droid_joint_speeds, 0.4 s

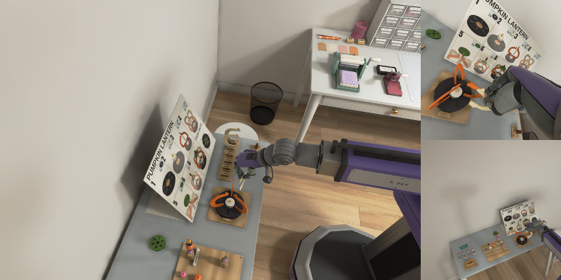R joints 19 85 34 -10 -48 16, 637 -212 153, 0 0 -100, 86 -52 0, 0, tips 15 40 122, 24 55 121, 6 53 122, -8 29 66, -17 31 58. Torso joints 700. Base. Camera 803 346 1070, -5 -62 -78, -100 7 1

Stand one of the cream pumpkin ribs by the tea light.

[-0.25, -0.02, 0.018, -0.62, -0.30, 1.16, 1.00, 0.000, 0.000, 0.000, 0.000, 0.000, 0.000, 0.000, 0.000, 0.000, 0.000, 0.000, 0.000, 0.000, 0.000, 0.000, 0.000, 0.000, 0.000, 0.000]
